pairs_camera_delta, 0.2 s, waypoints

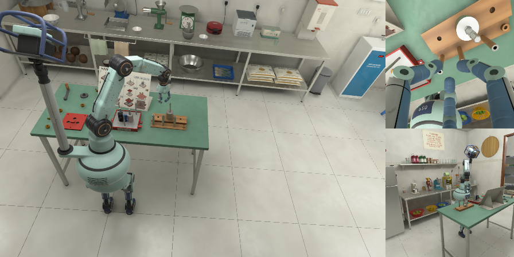R -224 -211 1829, -12 68 72, 52 66 -54, 25, tips 0 -21 147, 18 10 146, -18 10 147. Base. Camera 1437, 11 -68 -73

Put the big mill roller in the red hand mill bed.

position x=+41 y=-3 z=+12 rotation rx=+0.1 ry=+1.7 rz=+1.2 index index_x=+0 index_y=+0 index_z=+0 middle middle_x=+0 middle_y=+0 middle_z=+0 | base forward=+0 left=+0 turn_left=+0.0
